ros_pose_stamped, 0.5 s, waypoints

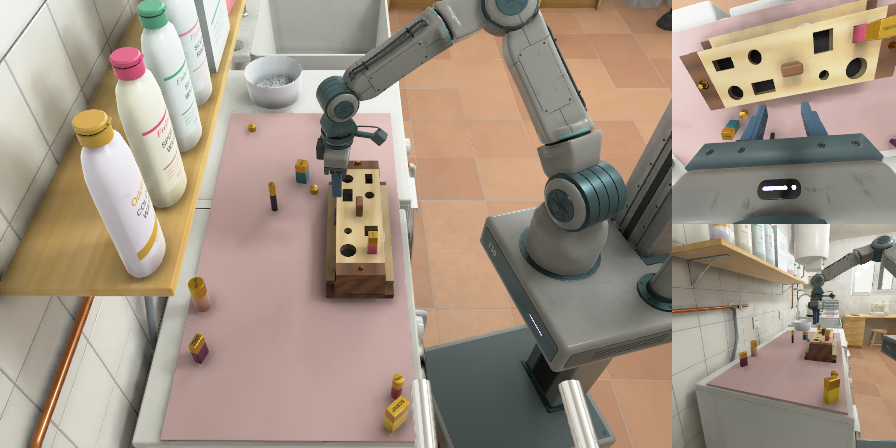R 471 -265 171, 0 1 -100, 36 93 1, 48. Base. Camera 692 601 1038, -16 -65 -75, -97 25 -1
pose: {position: {x: 0.4712, y: -0.2652, z: 0.1707}, orientation: {x: -0.183, y: -0.983, z: -0.004, w: 0.002}}
gripper: {position: 0.0481}
base: {forward: 0.0000, left: 0.0000, turn_left: 0.000}

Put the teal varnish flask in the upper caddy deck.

pose: {position: {x: 0.5195, y: -0.4597, z: 0.1093}, orientation: {x: -0.256, y: -0.967, z: 0.003, w: 0.001}}
base: {forward: 0.0000, left: -0.0001, turn_left: 0.000}
